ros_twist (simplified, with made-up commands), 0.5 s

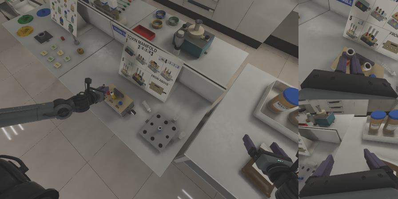R 512 -307 279, 80 17 -58, 21 -98 0, 94. L 458 471 146, 79 15 -60, 19 -98 0, 15. Base. Head 29 63. Camera 215 31 836, 40 22 -89, 49 -87 0

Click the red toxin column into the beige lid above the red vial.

right_twist: {linear: {x: 0.000, y: 0.000, z: 0.000}, angular: {x: 0.00, y: 0.00, z: 0.00}}
right_gripper: {position: 0.094}
left_twist: {linear: {x: 0.001, y: -0.001, z: -0.035}, angular: {x: 0.02, y: 0.01, z: 0.00}}
left_gripper: {position: 0.000}
cmd_vel: {linear: {x: 0.000, y: 0.000}, angular: {z: 0.000}}
head: {pan: 0.00, tilt: 0.00}
